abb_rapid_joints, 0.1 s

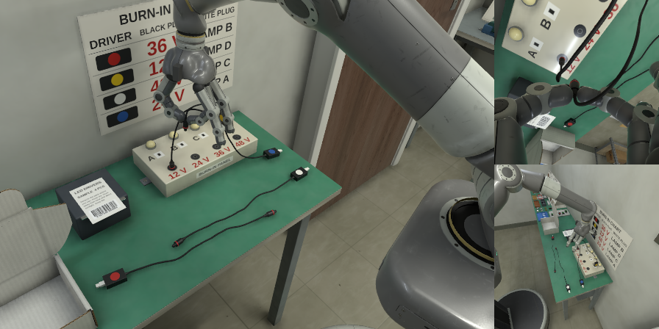R joints -26 52 -45 81 21 83 108, 684 18 186, -6 14 -99, -94 -34 1, 4, tips 0 -17 159, 30 95 176, 0 11 161, -30 96 176. Torso joints 790. Base. Camera 137 560 754, 42 -61 -67, -78 -62 8
MoveAbsJ [-25.5,52.1,-44.6,80.8,21.0,82.7,108.5], vmax, fine, tool0;
g_MoveTo 4.1;
Set_thumb [0.0,-16.7,158.8];
Set_index [30.3,95.5,175.6];
Set_middle [0.0,10.7,160.7];
Set_ring [-30.3,96.1,175.8];
Set_torso [789.5];
Set_base [0.0,0.0,0.0];

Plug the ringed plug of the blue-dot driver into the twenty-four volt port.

MoveAbsJ [-25.8,54.9,-47.2,82.0,25.8,77.9,115.8], vmax, fine, tool0;
g_MoveTo 0.0;
Set_thumb [0.0,-4.4,151.4];
Set_index [30.3,95.0,175.8];
Set_middle [0.0,-8.8,148.0];
Set_ring [-30.3,95.1,176.3];
